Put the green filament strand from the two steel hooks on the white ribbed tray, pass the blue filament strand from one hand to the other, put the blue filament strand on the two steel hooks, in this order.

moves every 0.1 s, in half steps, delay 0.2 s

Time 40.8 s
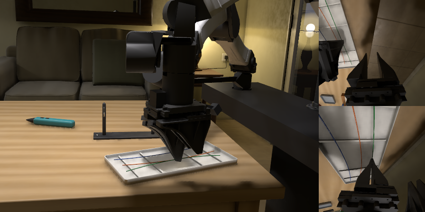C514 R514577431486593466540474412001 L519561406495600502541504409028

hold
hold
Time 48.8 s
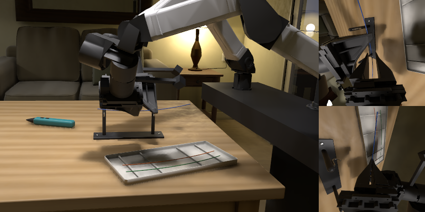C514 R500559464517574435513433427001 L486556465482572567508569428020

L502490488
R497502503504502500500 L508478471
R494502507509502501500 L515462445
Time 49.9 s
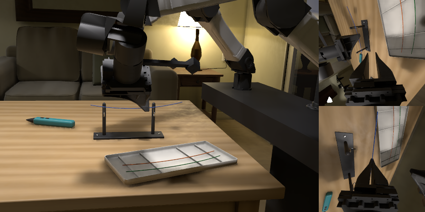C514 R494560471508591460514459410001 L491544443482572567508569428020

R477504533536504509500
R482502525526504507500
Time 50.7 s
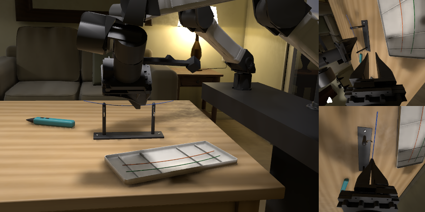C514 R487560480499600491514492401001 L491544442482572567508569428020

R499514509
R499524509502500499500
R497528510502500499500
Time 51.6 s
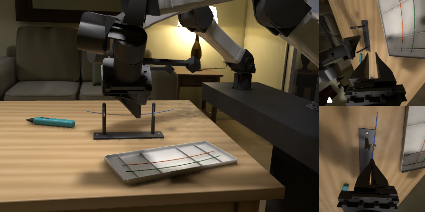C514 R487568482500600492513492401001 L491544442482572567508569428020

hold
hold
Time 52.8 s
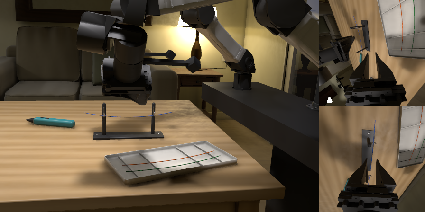C514 R488555484500600492513492401026 L491544442482572567508569428020

R514454518
R506476510
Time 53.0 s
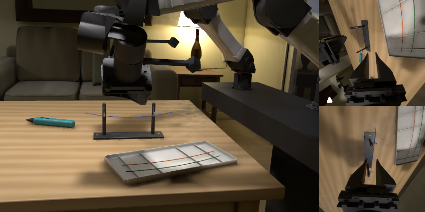C514 R489548486500600492513492401026 L491544442482572567508569428020

hold
hold
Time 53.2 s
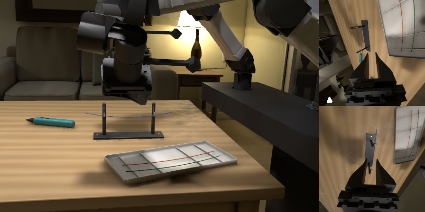C514 R491542489500600492513492401026 L491544442482572567508569428020

hold
hold
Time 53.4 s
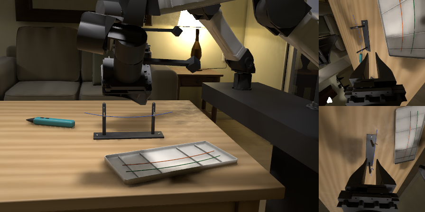C514 R492541489500600492513492401026 L491544442482572567508569428020

hold
hold
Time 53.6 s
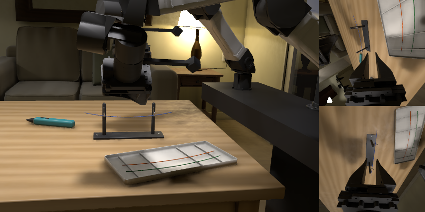C514 R492541489500600492513493401026 L491544442482572567508569428020

hold
hold
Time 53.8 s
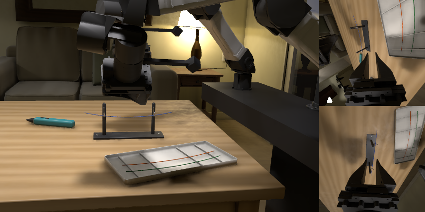C514 R492541489500600492513493401026 L491544442482572567508569428020

hold
hold
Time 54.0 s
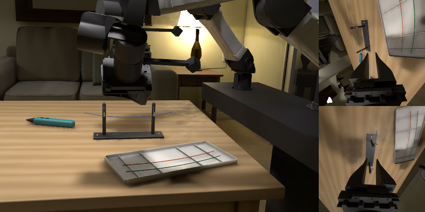C514 R492541489500600492513493401026 L491544442482572567508569428020

done
